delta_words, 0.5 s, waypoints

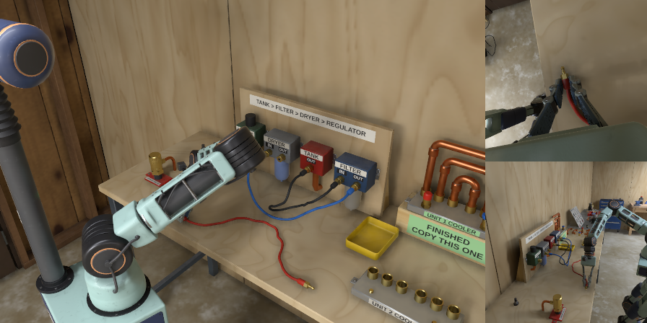R -244 968 1251, -33 91 26, 61 0 80, 17. Base. Camera 992, -2 52 85, 100 4 0

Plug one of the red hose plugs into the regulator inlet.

R up 14 tipaway 0 close 17 B499500500
